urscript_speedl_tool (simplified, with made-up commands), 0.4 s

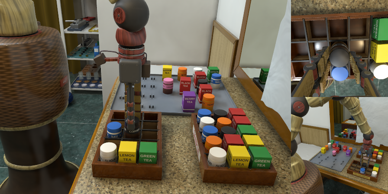R -31 361 605, 0 100 0, -5 0 -100, 39. Base. Camera 459, 1 44 90, 100 -2 0

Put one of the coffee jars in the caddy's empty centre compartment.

speedl(in_tool([0.000, 0.001, 0.049, 0.00, 0.00, 0.00]), a=5)
rq_move(184)
set_base([0.000, 0.000, 0.000])
